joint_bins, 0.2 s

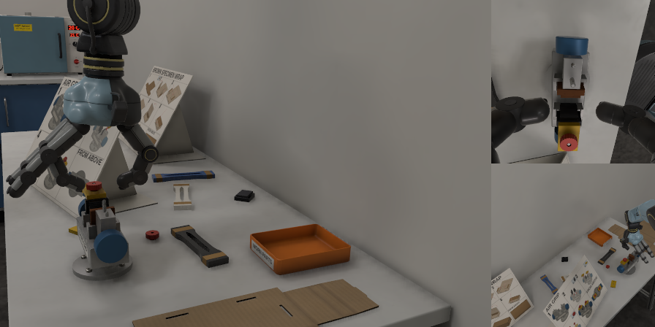R joints -20 36 -27 103 18 49 142, 701 -2 152, -7 -2 -100, -92 -40 7, 48, tips 0 -37 158, 30 124 157, 0 35 161, -30 123 159. Torso joints 503. Base. Camera 883 -764 399, 6 96 -26, 100 -6 2

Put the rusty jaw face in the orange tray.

131 134 131 130 132 121 126 81 128 128 128 128 128 128 128 128 128 128 128 128 128 128 128 128
